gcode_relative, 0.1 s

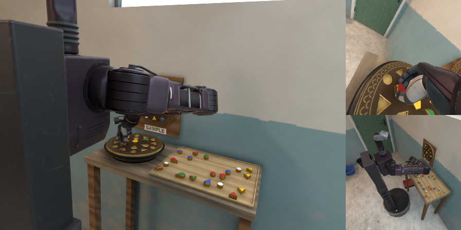R 401 57 60, 0 0 -100, 59 81 0, 17, tips 13 24 104, 20 54 105, 5 53 105, -8 35 48, -18 34 43. Base. Camera -351 -411 422, 92 31 -25, 33 -94 7

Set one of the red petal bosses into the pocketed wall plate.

G91 G1 X-0.1 Y-0.1 Z1.7 A0.0 B0.0 C0.0 S21.8
M100 (thumb) 0.0 -2.6 0.2
M100 (index) 0.2 3.0 -0.1
M100 (middle) 0.0 2.0 -0.2
